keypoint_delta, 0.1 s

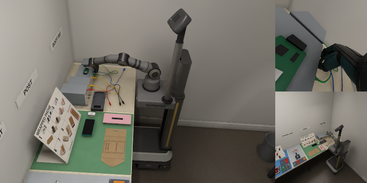R -279 1259 1740, 2 100 8, 18 -8 98, 9, tips 12 28 104, 21 52 106, 5 48 105. Base. Camera 1314, 5 65 76, 100 -8 0

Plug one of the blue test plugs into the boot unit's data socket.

R501500500501500504499501495t500499500i501500500m500501500 B500500500
